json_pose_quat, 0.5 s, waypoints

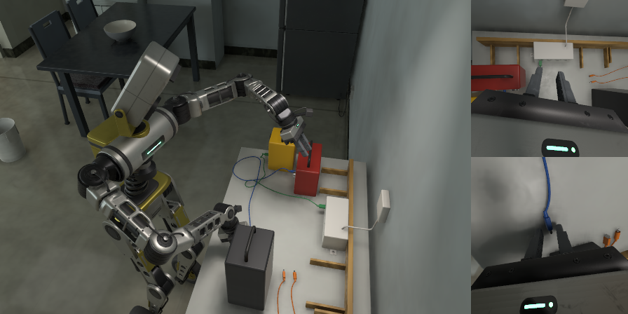R 435 36 24, 29 11 -95, 86 41 31, 26. L 546 328 343, 58 5 -82, 8 -100 0, 28. Base. Camera 890 -724 1274, -39 64 -66, 86 50 -3
{"right": {"position": [0.435, 0.036, 0.024], "rotation": [0.094, 0.529, 0.834, 0.127], "gripper": 0.026}, "left": {"position": [0.546, 0.328, 0.343], "rotation": [0.012, -0.952, -0.037, -0.303], "gripper": 0.028}, "base": [0.000, 0.000, 0.000]}

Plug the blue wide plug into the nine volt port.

{"right": {"position": [0.436, 0.037, 0.020], "rotation": [0.094, 0.529, 0.833, 0.128], "gripper": 0.000}, "left": {"rotation": [0.012, -0.953, -0.040, -0.299]}}
